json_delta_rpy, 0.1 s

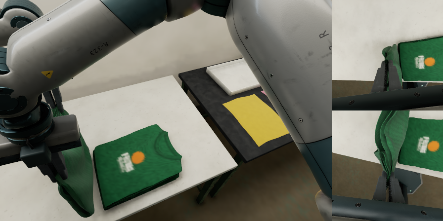R 277 254 350, -8 18 -98, 41 -89 -19, 7. L 488 351 350, -8 18 -98, 41 -89 -20, 6. Base. Head 0 48. Camera 134 4 736, 67 0 -75, 0 -100 0

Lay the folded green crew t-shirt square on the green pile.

{"right": {"position": {"x": 3.6, "y": -7.3, "z": -0.3}, "rotation": {"roll": -0.2, "pitch": 0.0, "yaw": 0.0}, "grip": 0.05}, "left": {"position": {"x": 3.8, "y": -7.2, "z": -0.1}, "rotation": {"roll": -0.2, "pitch": 0.0, "yaw": 0.0}, "grip": 0.00}}
